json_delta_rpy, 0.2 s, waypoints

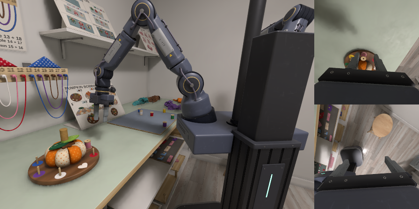R 408 -367 372, 0 0 -100, 0 -100 0, 110. L 119 616 142, -14 9 -99, -48 -88 -1, 44. Base. Camera -573 421 378, 97 -12 -23, -11 -99 3

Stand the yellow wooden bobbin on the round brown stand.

{"right": {"position": {"x": 0.0, "y": 0.0, "z": 0.1}, "rotation": {"roll": 0.1, "pitch": 0.0, "yaw": 0.0}}, "left": {"position": {"x": 46.2, "y": -35.1, "z": -3.3}, "rotation": {"roll": -0.4, "pitch": -1.1, "yaw": 2.6}}, "base": {"forward": 0.0, "left": 0.1, "turn_left": 0.0}}
